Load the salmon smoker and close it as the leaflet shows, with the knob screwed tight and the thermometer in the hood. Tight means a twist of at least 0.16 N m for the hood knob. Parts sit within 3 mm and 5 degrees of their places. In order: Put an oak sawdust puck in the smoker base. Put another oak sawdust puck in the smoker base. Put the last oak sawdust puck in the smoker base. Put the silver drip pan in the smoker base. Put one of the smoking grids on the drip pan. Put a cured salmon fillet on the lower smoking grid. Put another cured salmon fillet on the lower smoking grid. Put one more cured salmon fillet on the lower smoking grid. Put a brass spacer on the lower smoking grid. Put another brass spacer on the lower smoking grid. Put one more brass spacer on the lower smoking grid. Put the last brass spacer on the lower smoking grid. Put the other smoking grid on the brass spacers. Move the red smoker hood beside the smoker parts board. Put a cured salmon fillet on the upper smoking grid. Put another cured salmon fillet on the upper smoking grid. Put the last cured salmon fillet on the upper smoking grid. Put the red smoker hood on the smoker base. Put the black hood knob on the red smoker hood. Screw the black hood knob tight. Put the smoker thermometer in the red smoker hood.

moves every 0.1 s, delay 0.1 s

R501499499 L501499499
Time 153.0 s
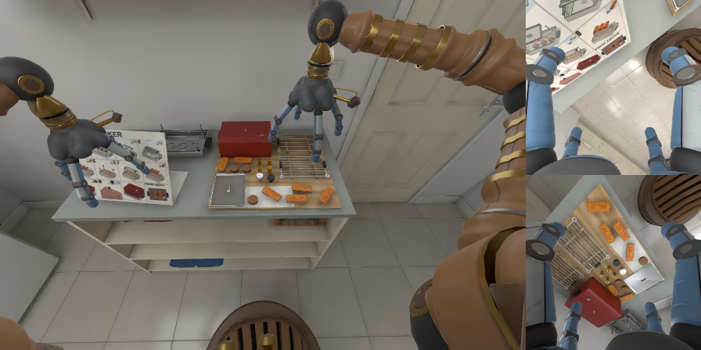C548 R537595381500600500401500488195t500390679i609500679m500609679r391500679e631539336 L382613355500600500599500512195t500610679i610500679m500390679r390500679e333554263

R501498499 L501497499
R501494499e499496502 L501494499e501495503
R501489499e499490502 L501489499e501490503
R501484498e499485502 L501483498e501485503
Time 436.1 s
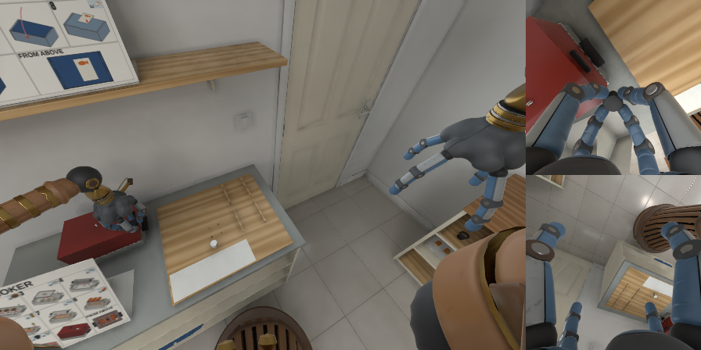C548 R612595329500600500401500488195t500390679i609500679m500609679r391500679e673553249 L365683349501600500579500561029t500524679i524500679m500475679r476500679e332587252

L449487501500485501500e498493492
L448487500500485501500e498492494
L448487500500484501500e499494497
L451491501500485501500e500497500
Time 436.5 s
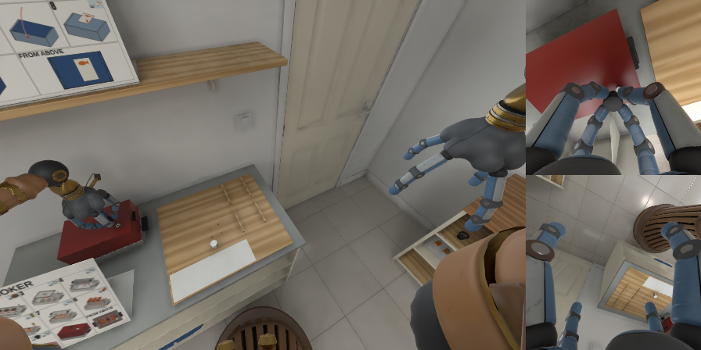C548 R612595329500600500401500488195t500390679i609500679m500609679r391500679e673553249 L341677349500600500562500578029t500524679i524500679m500475679r476500679e331584248

L458498501501488500500e500500503
L475509500501493501500e501506503
L492516499500497501500e502510503
L501512499e501505505
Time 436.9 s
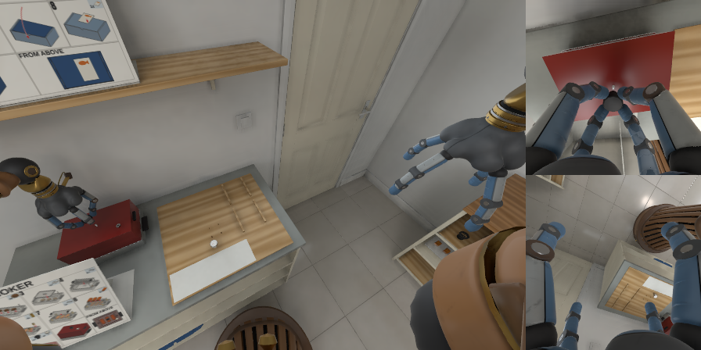C548 R612595329500600500401500488195t500390679i609500679m500609679r391500679e673553249 L323678350501600500547500588029t500524679i524500679m500475679r476500679e332586249

Le500500503
hold
hold
hold
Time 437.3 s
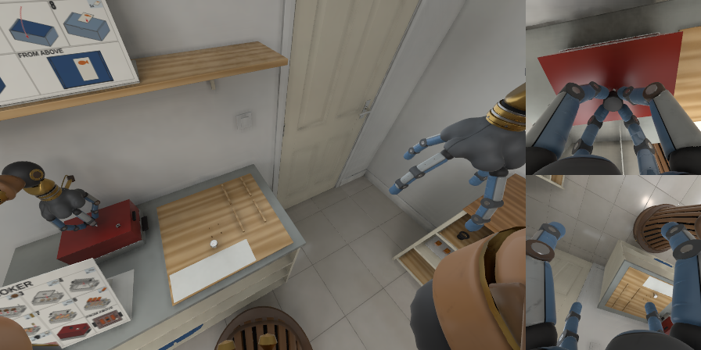C548 R612594329500600500401500488195t500390679i609500679m500609679r391500679e673553248 L323680350500600500546500589029t500524679i524500679m500475679r476500679e332585249

hold
hold
hold
L502499499
hold
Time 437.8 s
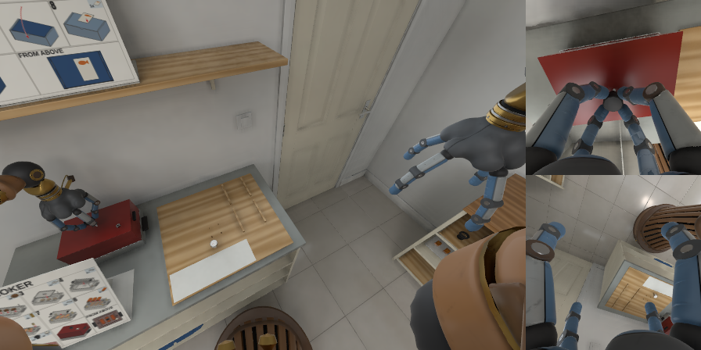C548 R612595329500600500401500488195t500390679i609500679m500609679r391500679e673553249 L323680350500600500547500589029t500524679i524500679m500475679r476500679e332585249

hold
L500499499
L500500499
L501502500
L501504500
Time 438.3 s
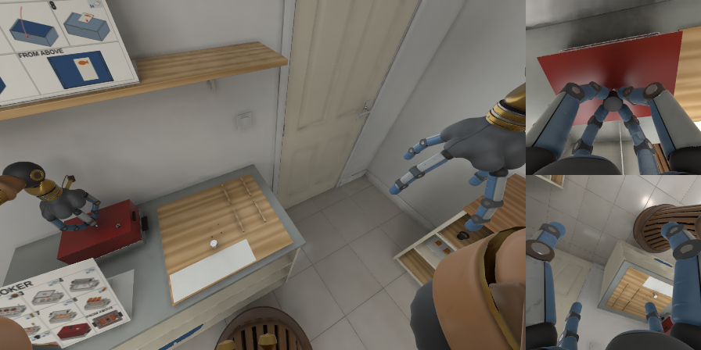C548 R612595329500600500401500488195t500390679i609500679m500609679r391500679e673553249 L324680350500600500547500589029t500524679i524500679m500475679r476500679e332585249

L501506500
L501507499
L501508499
L500506499
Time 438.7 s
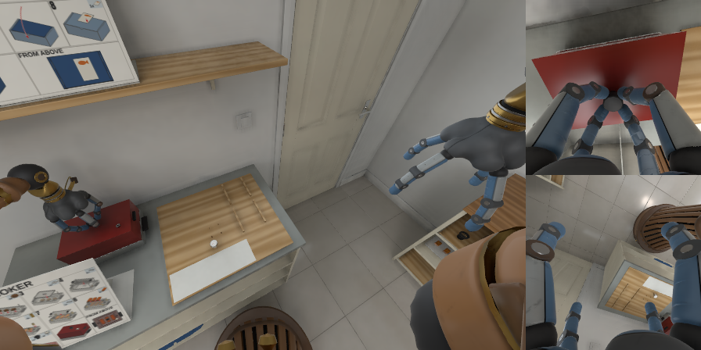C548 R612595329500600500401500488195t500390679i609500679m500609679r391500679e673553249 L324683350500600500547500589029t500524679i524500679m500475679r476500679e332587249

hold
hold
hold
L500500499500511501500
L500500499500524501500e500497501
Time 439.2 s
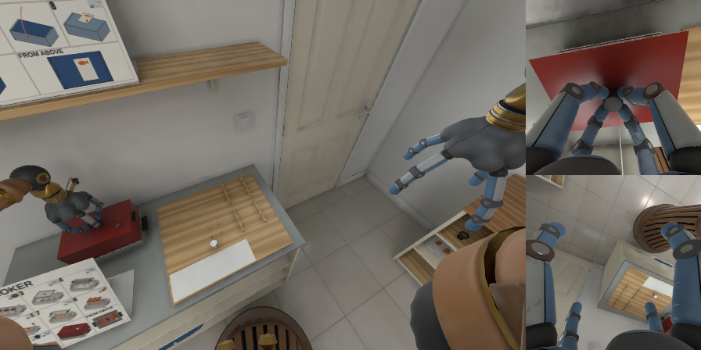C548 R612595329500600500401500488195t500390679i609500679m500609679r391500679e673553249 L324684351500600500547500588029t500524679i524500679m500475679r476500679e332588250

L500500499500535500500e499493503
L500500499500544500500
L500500499501547500500e499495502
L500500499501547500500
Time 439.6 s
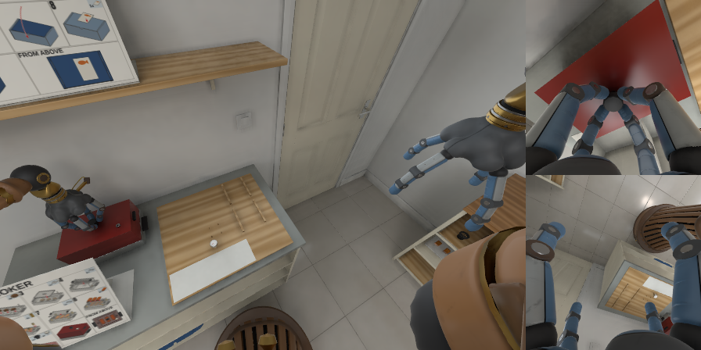C548 R612594329500600500401500488195t500390679i609500679m500609679r391500679e672552249 L324684350500600500589500546029t500524679i524500679m499475679r476501679e331585250

L500500499500547500500e500496504
L499500499500548500500
L500500500500548500500e500496503
L500500500500547500500
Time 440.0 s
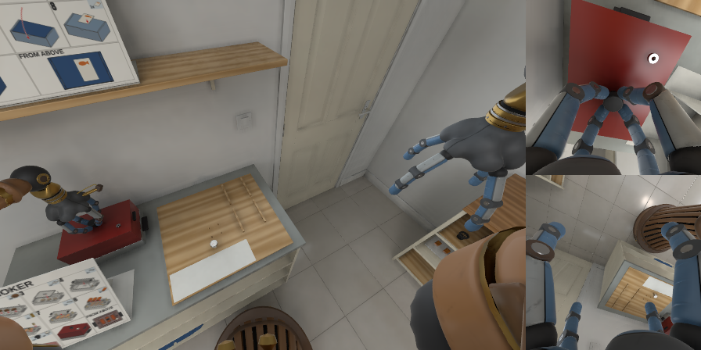C548 R612595329500600500401500488195t500390679i609500679m500609679r391500679e673553249 L324685350500600500597500475029t500524679i524500679m499475679r476501679e331584251

L500500500500547500500e500496503
L500500500500547500500
L500500500500547500500e500496503
L500500500501547500500
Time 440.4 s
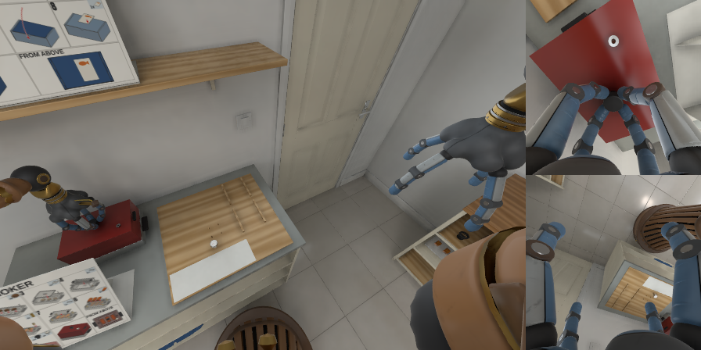C548 R612595329500600500401500488195t500390679i609500679m500609679r391500679e673553249 L324685350500600500563500422029t500524679i524500679m499475679r476501679e331583251

L500500500501547500500e500497502
L500500500500547500500t500489495i486501493m501516492r516498492
L500500500500547500500e500496504
L500500500500547500500
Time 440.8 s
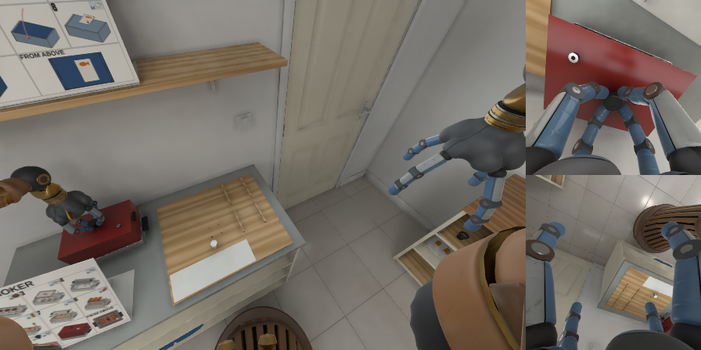C548 R612595329500600500401500488195t500390679i609500679m500609679r391500679e673553249 L324685350500600500486500401029t500524679i524500679m500475679r476501679e331581252

L500500500500547500500e500497503
L501500500500547500500
L501500499500547500500e500497502
L501500499501547500500
